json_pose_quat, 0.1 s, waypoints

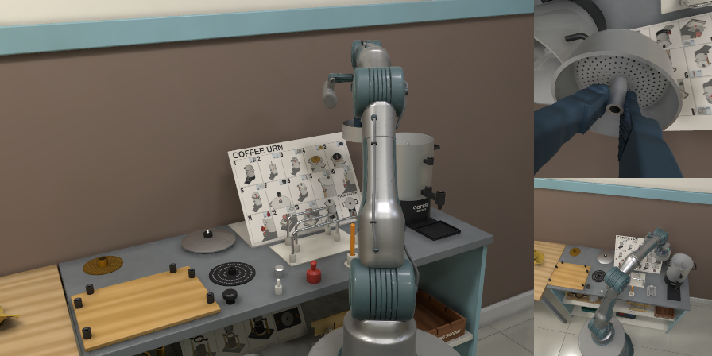R 602 -316 1145, 37 -17 -91, 44 90 1, 17. Base. Camera -759 573 1550, 87 -37 -33, -40 -91 -4
{"arm": {"position": [0.602, -0.316, 1.145], "rotation": [0.202, 0.224, 0.952, -0.044], "gripper": 0.017}, "base": [0.000, 0.000, 0.000]}

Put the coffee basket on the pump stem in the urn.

{"arm": {"position": [0.596, -0.415, 1.145], "rotation": [0.202, 0.290, 0.934, -0.059], "gripper": 0.000}}
